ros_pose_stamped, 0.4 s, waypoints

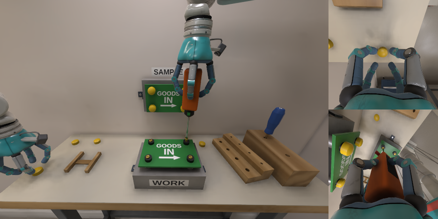R 460 -75 263, -1 -1 -100, -96 30 1, 34, tips 0 -22 122, 24 0 122, 0 26 122, -24 0 122. L 410 426 38, 1 0 -100, -71 -70 0, 40, tips 0 27 123, 27 0 123, 0 -27 123, -27 0 123. Base. Head 0 25. Camera 167 0 348, 91 0 -42, 0 -100 0
right_pose: {position: {x: 0.4600, y: -0.0747, z: 0.2627}, orientation: {x: 0.593, y: -0.805, z: -0.001, w: 0.007}}
right_gripper: {position: 0.0344}
right_thumb: {thumb_x: 0.0000, thumb_y: -0.0218, thumb_z: 0.1218}
right_index: {index_x: 0.0236, index_y: 0.0000, index_z: 0.1220}
right_middle: {middle_x: 0.0000, middle_y: 0.0259, middle_z: 0.1219}
right_ring: {ring_x: -0.0243, ring_y: 0.0000, ring_z: 0.1216}
left_pose: {position: {x: 0.4101, y: 0.4255, z: 0.0377}, orientation: {x: -0.922, y: 0.386, z: -0.005, w: 0.000}}
left_gripper: {position: 0.0403}
left_thumb: {thumb_x: 0.0000, thumb_y: 0.0269, thumb_z: 0.1229}
left_index: {index_x: 0.0268, index_y: 0.0000, index_z: 0.1233}
left_middle: {middle_x: 0.0000, middle_y: -0.0268, middle_z: 0.1232}
left_ring: {ring_x: -0.0267, ring_y: 0.0000, ring_z: 0.1234}
base: {forward: 0.0000, left: 0.0000, turn_left: 0.000}
head: {pan: 0.000, tilt: 0.436}

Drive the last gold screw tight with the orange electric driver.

right_pose: {position: {x: 0.4597, y: -0.0755, z: 0.2521}, orientation: {x: 0.593, y: -0.805, z: 0.001, w: 0.006}}
right_gripper: {position: 0.0198}
right_thumb: {thumb_x: 0.0000, thumb_y: 0.0161, thumb_z: 0.0919}
right_index: {index_x: -0.0235, index_y: 0.0000, index_z: 0.0758}
right_middle: {middle_x: 0.0000, middle_y: -0.0231, middle_z: 0.0749}
right_ring: {ring_x: 0.0226, ring_y: 0.0000, ring_z: 0.0765}
left_pose: {position: {x: 0.4107, y: 0.4256, z: 0.0378}, orientation: {x: -0.922, y: 0.386, z: -0.002, w: -0.001}}
left_gripper: {position: 0.0391}
left_thumb: {thumb_x: 0.0000, thumb_y: 0.0269, thumb_z: 0.1236}
left_index: {index_x: 0.0264, index_y: 0.0000, index_z: 0.1236}
left_middle: {middle_x: 0.0000, middle_y: -0.0262, middle_z: 0.1235}
left_ring: {ring_x: -0.0269, ring_y: 0.0000, ring_z: 0.1234}
base: {forward: 0.0001, left: -0.0001, turn_left: 0.001}
head: {pan: -0.001, tilt: 0.436}
